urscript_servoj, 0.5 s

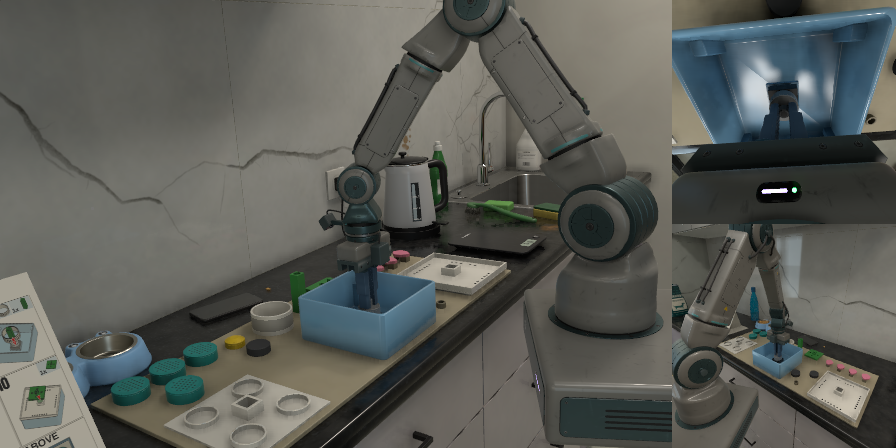R joints 33 28 19 123 -17 33 24, 451 -119 71, -2 0 -100, -42 -91 1, 13. Torso joints 553. Base. Camera 260 975 506, 21 -95 -25, -98 -20 -7
servoj([0.5793, 0.4800, 0.3389, 2.1536, -0.3018, 0.5673, 0.4195])
rq_move(226)
set_torso([0.553])
set_base([0.000, 0.000, 0.0000])

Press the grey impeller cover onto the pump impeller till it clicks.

servoj([0.5799, 0.4809, 0.3378, 2.1513, -0.3019, 0.5690, 0.4175])
rq_move(254)
set_base([0.000, 0.000, -0.0001])
